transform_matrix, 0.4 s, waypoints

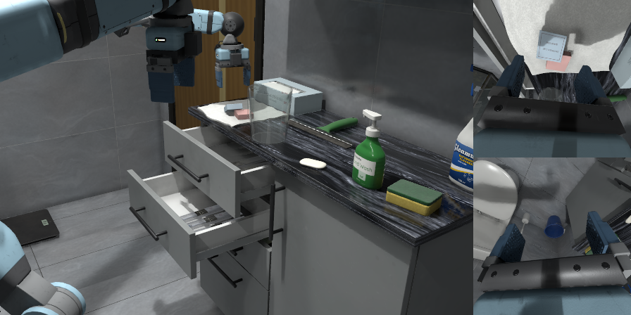R 584 80 1116, 0 0 -100, 0 100 0, 94. L 530 756 951, 5 -7 -100, 88 48 1, 76. Camera 866 -672 1331, -20 89 -40, 97 22 1
right matrix: -1.000 0.001 0.000 0.584 0.001 1.000 0.000 0.080 0.000 0.000 -1.000 1.116; gripper: 0.094
left matrix: -0.474 0.879 0.050 0.530 0.876 0.476 -0.074 0.756 -0.089 0.009 -0.996 0.951; gripper: 0.076

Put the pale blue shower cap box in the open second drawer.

left matrix: -0.438 0.899 0.000 0.524 0.899 0.438 0.000 0.767 0.000 0.000 -1.000 0.950
